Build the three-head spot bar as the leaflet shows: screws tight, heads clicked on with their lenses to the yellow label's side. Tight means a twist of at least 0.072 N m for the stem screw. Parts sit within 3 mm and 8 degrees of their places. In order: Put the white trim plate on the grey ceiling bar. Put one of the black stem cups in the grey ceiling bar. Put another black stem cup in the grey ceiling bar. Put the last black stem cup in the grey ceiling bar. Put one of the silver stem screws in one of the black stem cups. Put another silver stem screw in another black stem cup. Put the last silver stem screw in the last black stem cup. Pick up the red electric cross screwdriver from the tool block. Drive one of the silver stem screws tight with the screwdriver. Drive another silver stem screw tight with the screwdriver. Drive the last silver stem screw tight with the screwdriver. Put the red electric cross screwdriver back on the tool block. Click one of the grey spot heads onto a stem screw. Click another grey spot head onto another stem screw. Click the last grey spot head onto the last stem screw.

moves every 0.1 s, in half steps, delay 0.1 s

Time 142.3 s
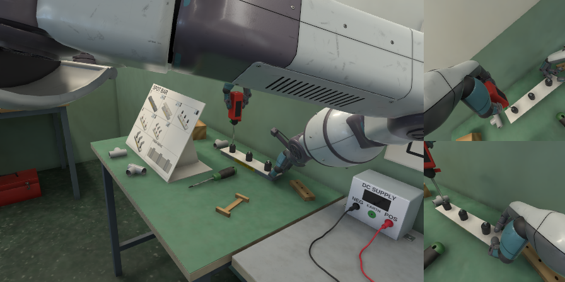C521 R555618473458586528557501582005t524540633i526576635m509554593e570515336 L522566517500600502411500455036t522472653i529415654m506415654e387522485

hold
hold
Lt501479495i500513496
Rt498496503
hold
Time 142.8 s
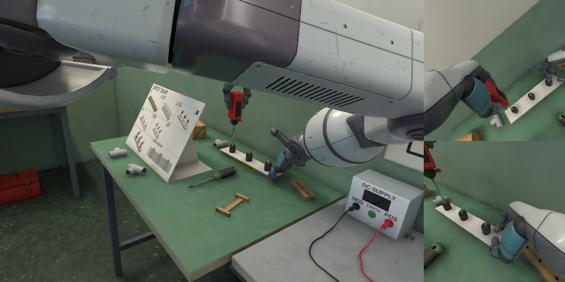C521 R555617473458586528557501582005t524540633i526576635m509554593e570515336 L522566517500600502411500455036t522472653i529415654m506415654e387522485

hold
Rt498496502 Lt501477495i500514497
hold
hold
hold
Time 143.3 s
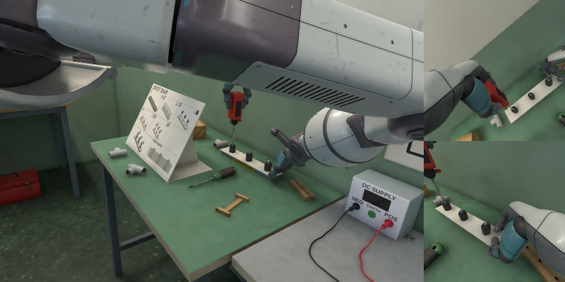C521 R555617473458586528557501582005t524540633i526576635m509554593e570515336 L522566517499600502411500455036t522471653i530415654m506414654e387522485

hold
Lt501479495
Rt498495502
hold
hold
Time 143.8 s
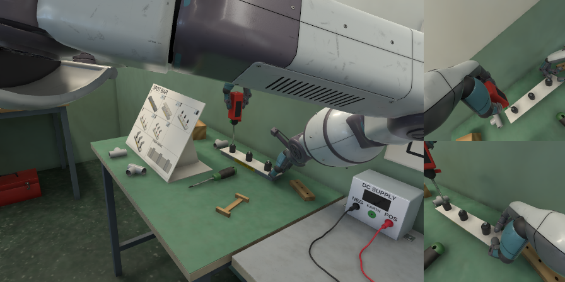C521 R555617473458586528557501582006t524540633i526576635m509554593e570515336 L522566517499600502411500455036t522471653i530415654m506415654e387522485

Rt498496502
hold
hold
hold
Rt498497502
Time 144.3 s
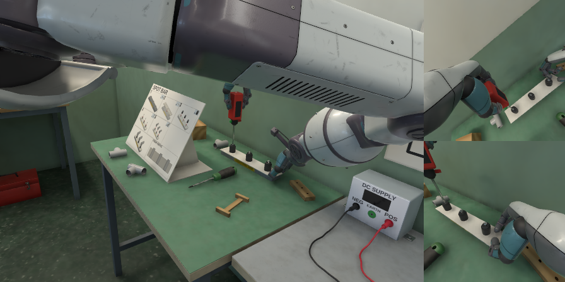C521 R555617473458586528557501582006t524539633i526576635m509554593e570515336 L522566517499600502411500455036t522471653i530415654m506415654e387522485

hold
Lt500480496i500513497
hold
hold
hold
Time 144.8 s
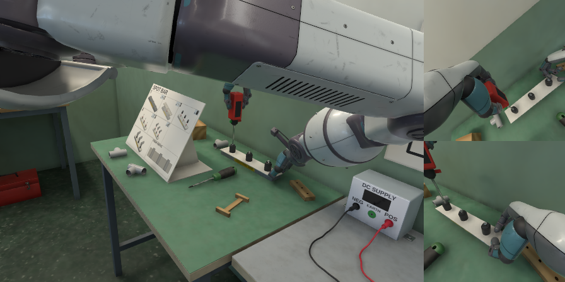C521 R555617473458586528557501582006t524539633i526576635m509554593e570515336 L522567517499600502411500455036t521472653i530415654m506415654e387522485

Li500512497m501507498
hold
Rt499498502
Lt502481495m500507498
hold
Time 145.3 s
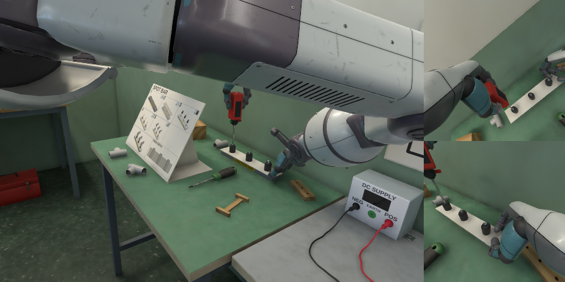C521 R555617473458586528557501582006t524539633i526576635m509554593e570515336 L522567517499600502411500455037t521472653i530415654m506414654e387522485

hold
hold
Lt501479495i499513496
Rt498498502
Lt502478495i500514496m500508498
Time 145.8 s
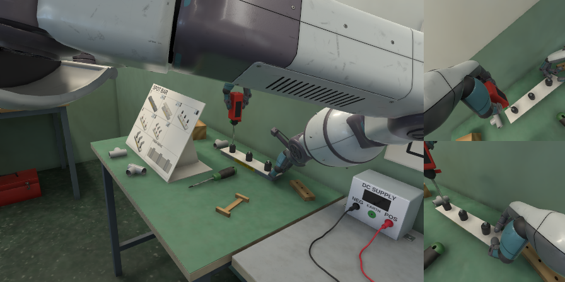C521 R555617473458586528557501582006t524540633i526576635m509554593e570515336 L522567517500600502411500455036t521472653i529415654m506414654e387522485

Lt502477495
hold
hold
hold
hold
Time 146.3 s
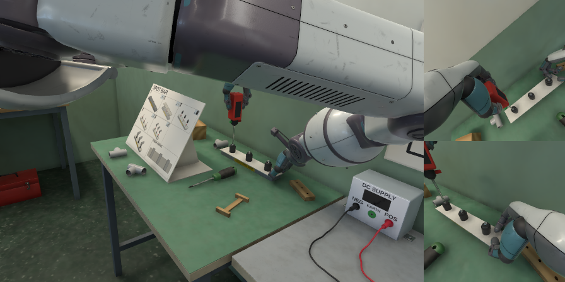C521 R555617473458586528557501582005t524540634i526576635m509554593e570515336 L522567517499600502411500455036t522472653i530415654m506415654e387522485

Rt498498501 Lt501478495m500507498
hold
hold
hold
Lt501479495i499513497
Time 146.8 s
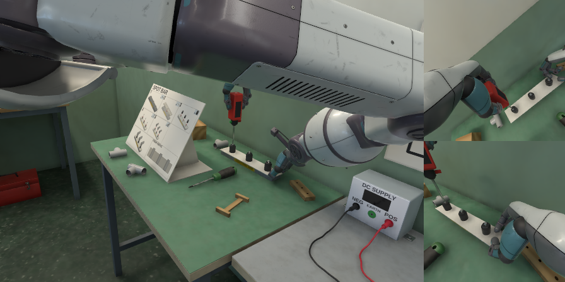C521 R555617473458586528557501582006t524540633i526576635m509554593e570515336 L522567517499600502411500455036t522472653i530415654m506415654e387522485

hold
hold
L501500502498498501500
L501498502498496501500
L501496502500488500500e501492502
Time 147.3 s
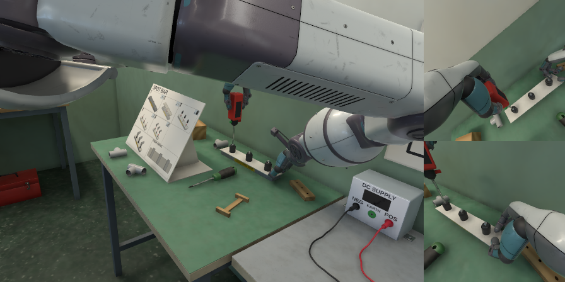C521 R555617473458586528557501582006t524540633i526576635m509554593e570515336 L522567517499600501411500454036t523472653i529415654m506415654e387522485

L502496499500482500500t498480495m501506498
L502496499500480500500
L502494499500482500500
L501492502500488500500t501480496i500513497
L500490500500494500500
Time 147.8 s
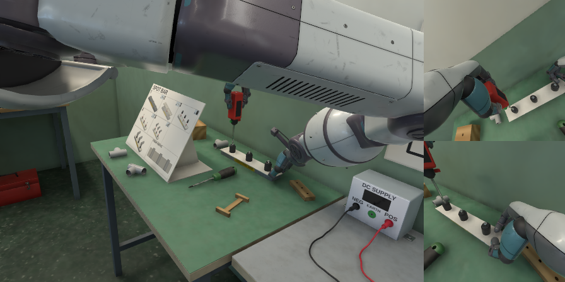C521 R555617473458586528557501582006t524539633i526576635m509554593e570515336 L522566518499600501420500441037t521471653i529415654m506414655e388521485

L500492500501496502500
Lt501481496i500512497
hold
Rt499499501
Lt501482496i500511497
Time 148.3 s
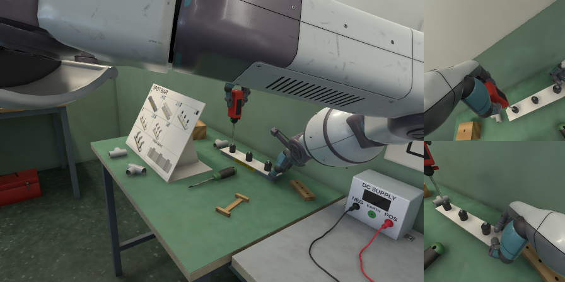C521 R555617473458586528557501582006t524539633i526576635m509554593e570515336 L522564518499600501421500439037t521472653i530415654m506414655e388521485

Lt501483496
Rt498499502 L503500501m500506498
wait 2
Lt502482496
Rt498499501
hold
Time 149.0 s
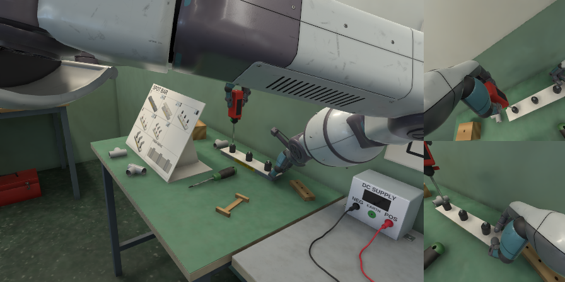C521 R555617473458586528557501582005t524540633i526576635m509554593e570515336 L522564518499600501421500439037t521472653i530415654m506414655e388521485

L503496492500504500500
L510488478500508500500
L517486460500514500500
L525490441500520500500e508496499
L525498437500522500500e510498498
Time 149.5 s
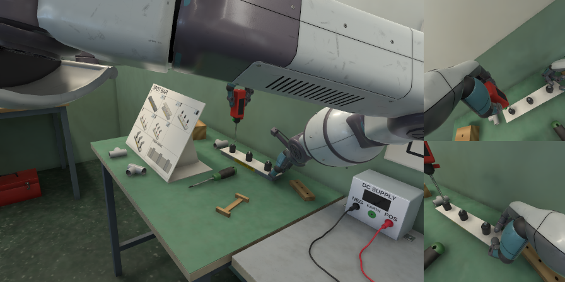C521 R555617473458586528557501582005t524540633i526576635m509554593e570515336 L525562509499600502415500447037t521472653i530415654m506414655e389520485

L522500449500518500500
L513500470498512501500
L506500489
hold
hold
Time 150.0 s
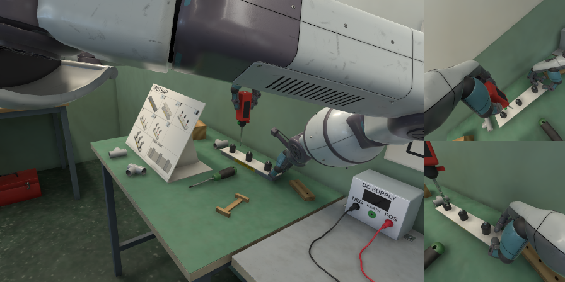C521 R555617473458586528557501582005t524540633i526576635m509554593e570515336 L528563502499600501411499455037t521472653i530415654m506414655e391520484

L518498492
L535498485500498500500
Rt499499501 L541500480
L536502482
L523504488
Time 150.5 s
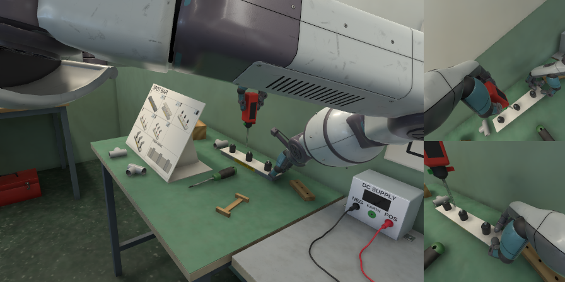C521 R555617473458586528557501582005t525540633i526576635m509554593e570515336 L536563498499600501411499454037t521472653i530415654m506414655e398521482

L511504495
L504506500
L503506501
L503508501500498500500
Rt498499501 L502510499
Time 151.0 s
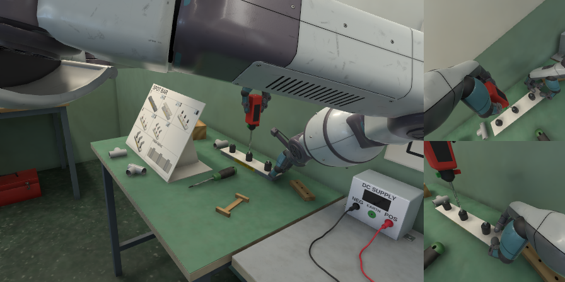C521 R555617473458586528557501582005t524540633i526576635m509554593e570515336 L537564498499600501411499454037t521472653i530415654m506414655e400521481

L500512500
L501510502t503481496
L501510502
L500512500
L500512500500500500500
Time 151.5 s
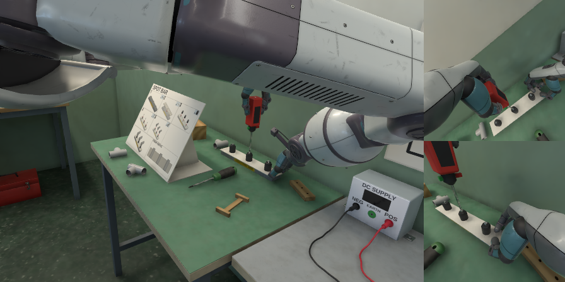C521 R555617473458586528557501582005t524540633i526576635m509554593e570515336 L537566497499600501411500454037t522472653i530415654m506414654e400522481

Rt498499501
Lt502479495i500513497m500507498
L500510504
Le497498503
Lt501479495
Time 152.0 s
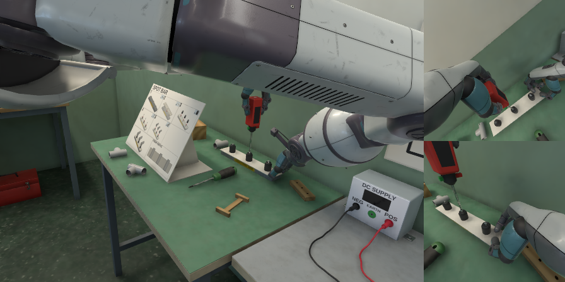C521 R555618473458586528557501582005t524540633i526576635m509554593e570515336 L537566497499600501411500454036t522472653i530415654m506415654e400522481

hold
L501512502
hold
Rt498498501
Rt498498502
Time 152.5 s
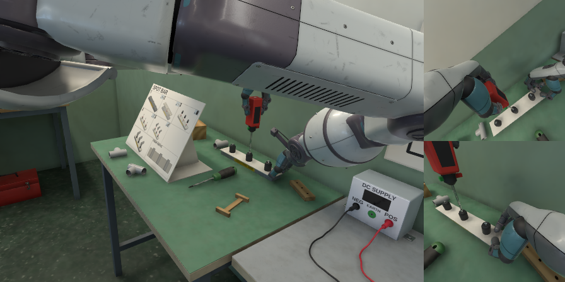C521 R555618473458586528557501582005t524540633i526576635m509554593e570515336 L537566497499600501411500454036t522471653i530415654m506415654e400522481

hold
hold
hold
Rt498498501
hold
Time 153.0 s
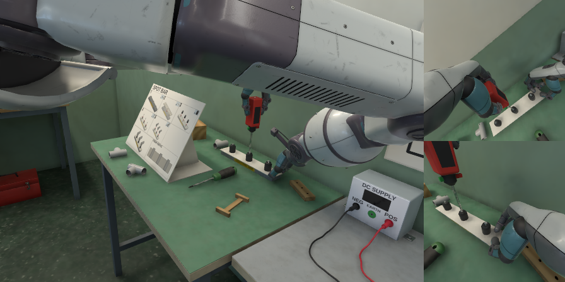C521 R555617473458586528557501582005t524540633i526576635m509554593e570515336 L537566497499600501411500454036t522471653i530415654m506415654e400522481

hold
hold
Rt498497502
hold
hold
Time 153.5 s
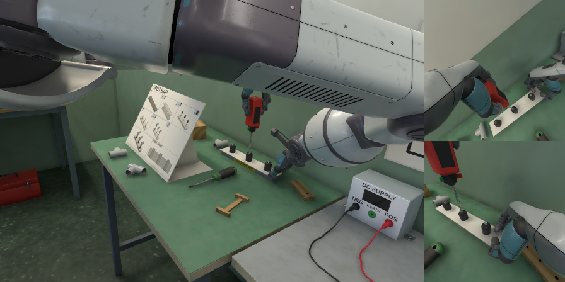C521 R555617473458586528557501582005t524540633i526576635m509554593e570515336 L537566497499600501411500454036t522471653i530415654m506415654e400522481

hold
hold
hold
hold
hold
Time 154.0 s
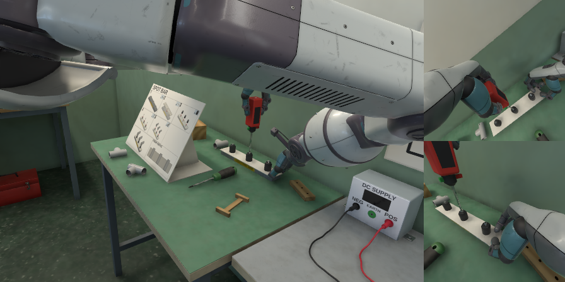C521 R555617473458586528557501582005t524540633i526576635m509554593e570515336 L537566497499600501411500454036t522471653i530415654m506414654e400522481

hold
hold
hold
Lt501480496
hold
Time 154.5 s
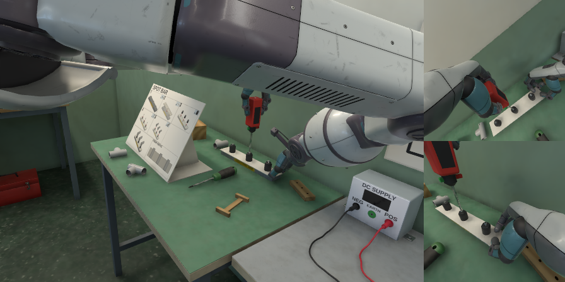C521 R555617473458586528557501582005t524540633i526576635m509554593e570515336 L537567497499600501411500454036t522471653i530415654m506414654e400522481

hold
Rt499498501
hold
hold
hold
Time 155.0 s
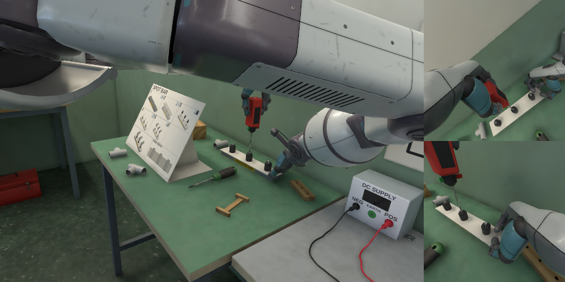C521 R555617473458586528557501582005t524540633i526576635m509554593e570515336 L537567497499600501411500454036t522472653i530415654m506415654e400522481

hold
Lt500481496i499512497m500506499
hold
hold
hold
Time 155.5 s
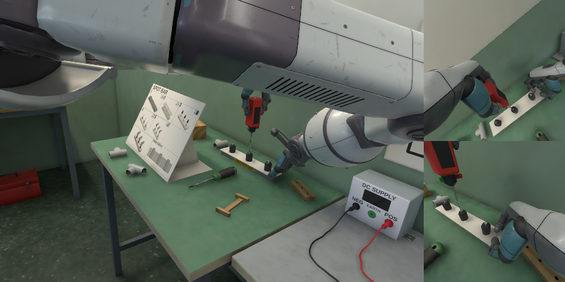C521 R555617473458586528557501582005t524540633i526576635m509554593e570515336 L537567498499600501411500454037t521472653i529415654m506414655e400522481

hold
Rt498498501
hold
hold
Lt502482496
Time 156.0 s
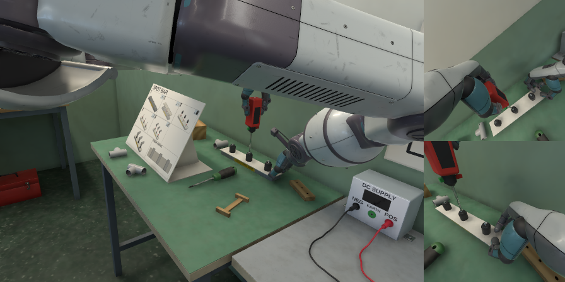C521 R555617473458586528557501582006t524540633i526576635m509554593e570515336 L537567498499600501411500454037t521472653i529415654m506414655e400522481

hold
Li500511497
Lt501482496
Rt498499501
hold
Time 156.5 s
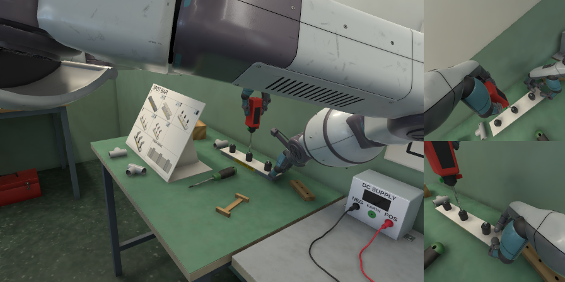C521 R555618473458586528557501582006t524540633i526576635m509554593e570515336 L537567498499600501411500454037t522472653i529415654m506414655e400522481

hold
L500508500
hold
hold
hold
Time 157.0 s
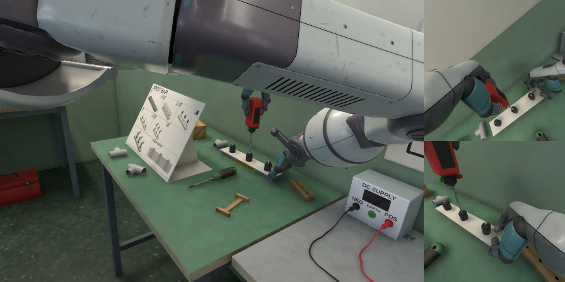C521 R555617473458586528557501582005t524540633i526576635m509554593e570515336 L537567497499600501412500453037t522472653i529415654m506415655e400522481

Rt499499502
hold
L500504500500500500500
L500500500500498500500t498481496i501513497m501506498
L501498502500492500500
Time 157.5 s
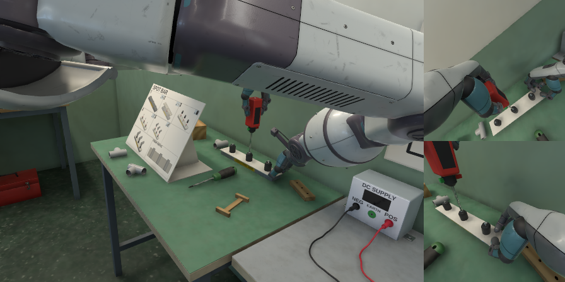C521 R555617473458586528557501582005t524540633i526576635m509554593e570515336 L537567497499600501412500452036t524472653i529414654m506415655e400522481

L503498501500484500500
Rt498499501 L503496501500480500500
L503496501500480500500t498482496i500512497m500505498
L501490502500486500500
L500486500500492500500t500483496i499511498m500506498
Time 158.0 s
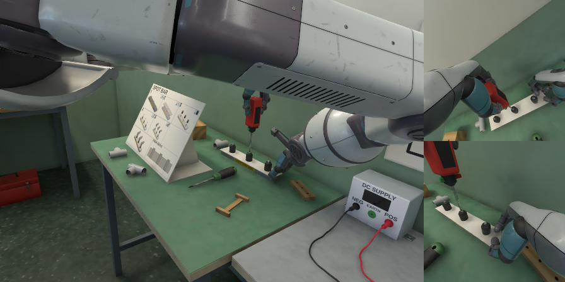C521 R555617473458586528557501582005t524540633i526576635m509554593e570515336 L537566498499600501421500439037t521472653i530415654m506414655e402522480

L500490500
hold
hold
L507492486501506502500t501484497i500510497
L514484468500512500500t501485497
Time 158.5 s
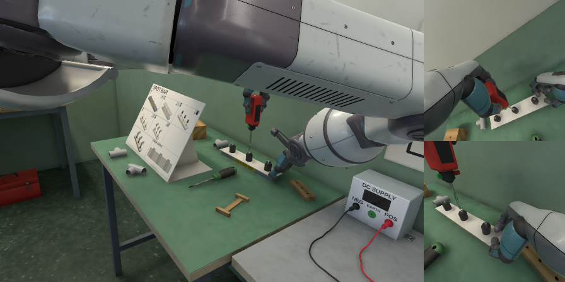C521 R555617473458586528557501582005t524540633i526576635m509554593e570515336 L538564497499600501421500439037t520472653i530415655m506414655e402522480

L523486447500518500500e514490496
L527496436500522500500i500509498e517494495
L525498443500520500500t502483497i500510498
L517502460498514501500
L508500479498508501500
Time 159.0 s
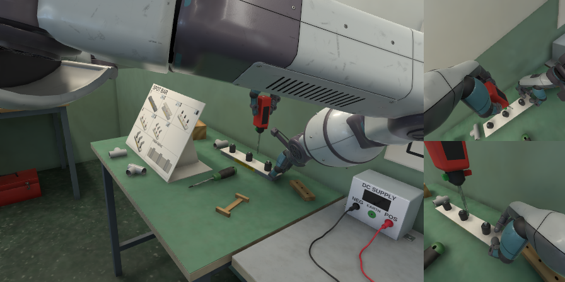C521 R555617473458586528557501582005t524540633i526576635m509554593e570515336 L543562483499600502412500453037t521472653i530415655m506414655e406521479

hold
Lt501485496
L501498502
hold
hold
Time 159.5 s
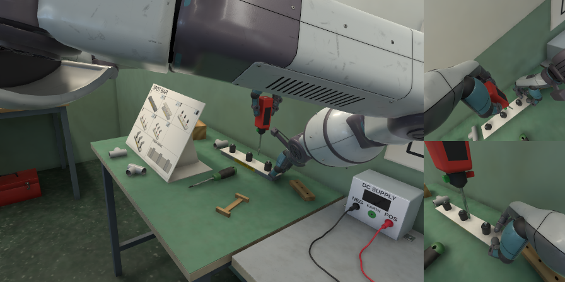C521 R555617473458586528557501582005t524540633i526576635m509554593e570515336 L544562482499600501411500454037t521472653i530415655m506414655e406521479

L517500493500502500500t502482496i500511497
L533500486499504498500t502481496m500507498
L540502482499506498500
L535504485
L524504490500502500500
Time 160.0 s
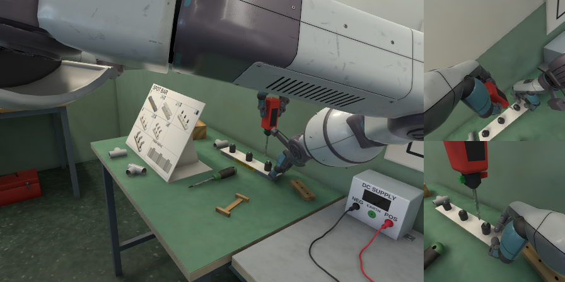C521 R555617473458586528557501582005t524540633i526576635m509554593e570515336 L551563479499600501410500457037t521472653i530415654m506414655e413521476

L513504494
Rt499499500 L504506498
L500506500
L501508502
Rt498499501 L501508502
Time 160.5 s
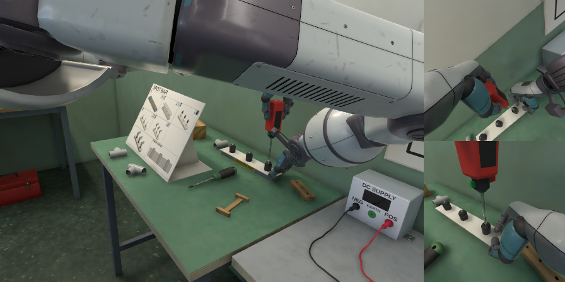C521 R555618473458586528557501582005t524540632i526576635m509554593e570515336 L552564478500600501410500457037t521472653i530415654m506414655e414522475

Ri500501500 L500512500
L500510500e498500501
L500512500e498500501
L501514502e497504499
Le499506498
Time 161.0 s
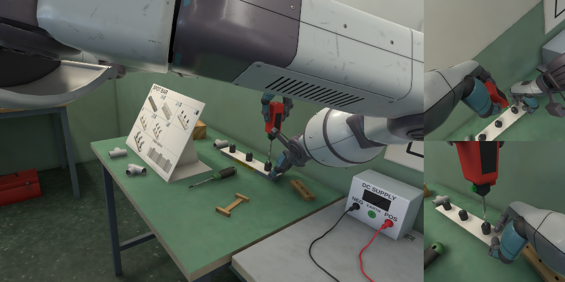C521 R555618473458586528557501582005t524540632i527577635m509554593e570515336 L552566478500600501410500457037t521472653i530415654m506414655e414522475

Lt502480496i499512497
hold
Rt499498502 Lm500507498
hold
hold
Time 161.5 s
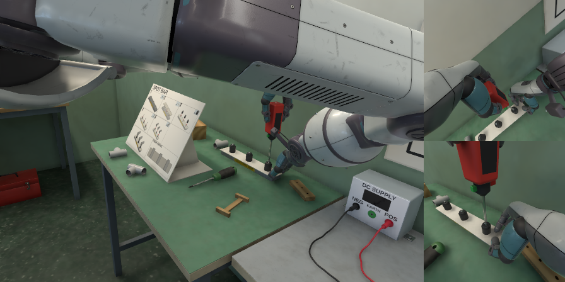C521 R555618473458586528557501582005t524540632i527577635m509554593e570515336 L552566478500600501410500457036t522472653i529415654m506415654e414522475

Rt498498502
hold
hold
Rt498497502
hold
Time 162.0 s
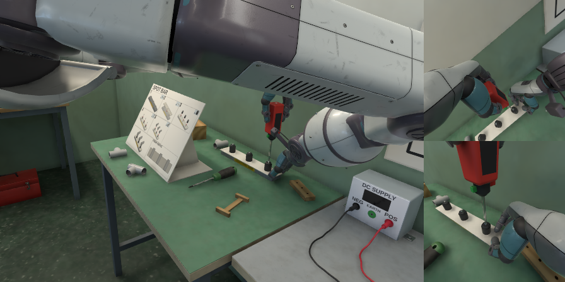C521 R555618473458586528557501582005t524540633i527577635m509554593e570515336 L552566478500600501410500457036t522472653i529415654m506415654e414523475

hold
hold
hold
hold
hold
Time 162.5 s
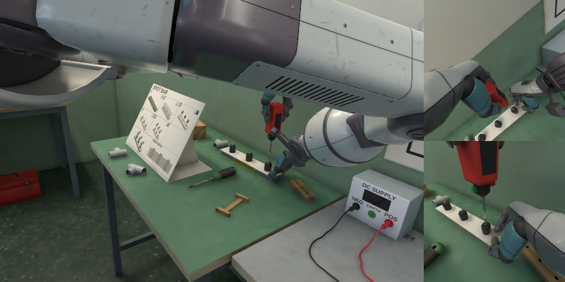C521 R555618473458586528557501582005t524540633i527577635m509554593e570515336 L552566478500600501410500457036t522472653i529415654m506415654e414523475

hold
hold
hold
hold
hold
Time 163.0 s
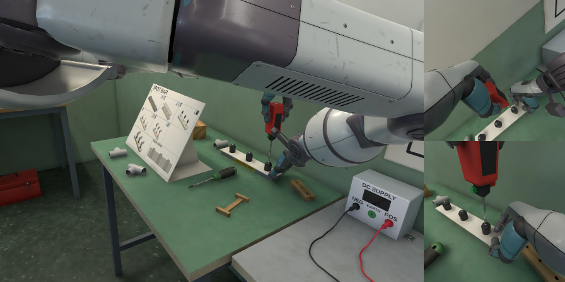C521 R555617473458586528557501582005t524540633i527577635m509554593e570515336 L552566478500600501410500457036t522472653i529415654m506415654e414523475

hold
hold
Rt498497501
hold
hold
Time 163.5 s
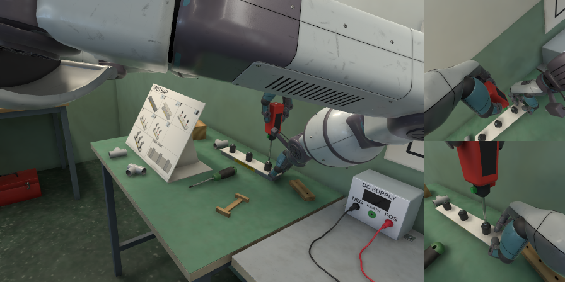C521 R555618473458586528557501582006t524540633i527577635m509554593e570515336 L552566478500600501410500457036t522472653i529415654m506415654e414523475

Rt498497502
hold
hold
hold
hold
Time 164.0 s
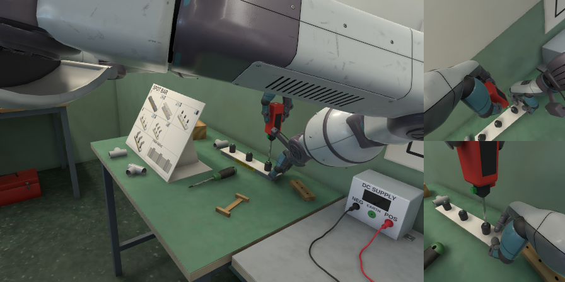C521 R555617473458586528557501582006t524540633i527577635m509554593e570515336 L552567478500600501410500457036t522472653i529415654m506415654e414523475

hold
hold
hold
hold
hold
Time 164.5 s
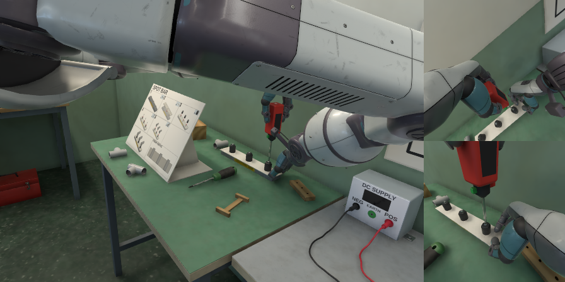C521 R555617473458586528557501582006t524540633i527577635m509554593e570515336 L552567478500600501410500457037t522472653i529415654m506415654e414523475

hold
Rt498498501
hold
hold
hold
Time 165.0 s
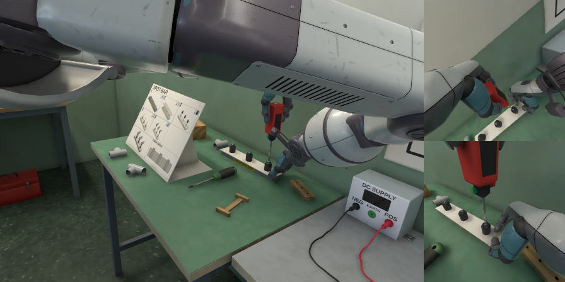C521 R555618473458586528557501582006t524540633i527577635m509554593e570515336 L552567478500600501410500457037t522472653i529415654m506415654e414523475

hold
hold
hold
hold
hold
